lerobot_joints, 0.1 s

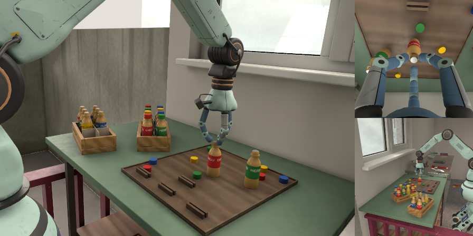R joints 6 33 90 1 49 -62, 529 -60 128, 0 0 -100, 57 82 0, 25, tips 0 -20 147, 17 10 147, -19 11 147. Torso joints 272. Base. Camera -105 -475 382, 71 65 -26, 68 -73 6
{"j1.pos": 6.3, "j2.pos": 32.6, "j3.pos": 90.3, "j4.pos": 1.1, "j5.pos": 49.1, "j6.pos": -62.1, "grip.pos": 18, "thumb_x.pos": 0.0, "thumb_y.pos": -19.7, "thumb_z.pos": 146.7, "index_x.pos": 17.3, "index_y.pos": 9.9, "index_z.pos": 147.1, "middle_x.pos": -18.7, "middle_y.pos": 11.0, "middle_z.pos": 147.1, "t1.pos": 271.8, "forward.pos": 0.0, "left.pos": 0.0, "turn_left.pos": 0.0}

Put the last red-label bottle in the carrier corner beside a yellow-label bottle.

{"j1.pos": 6.3, "j2.pos": 33.3, "j3.pos": 90.7, "j4.pos": 1.1, "j5.pos": 47.9, "j6.pos": -62.1, "grip.pos": 12, "thumb_x.pos": 0.0, "thumb_y.pos": -14.7, "thumb_z.pos": 146.7, "index_x.pos": 12.3, "index_y.pos": 6.9, "index_z.pos": 147.1, "middle_x.pos": -13.7, "middle_y.pos": 8.0, "middle_z.pos": 147.0, "t1.pos": 271.8, "forward.pos": 0.1, "left.pos": 0.2, "turn_left.pos": 0.0}
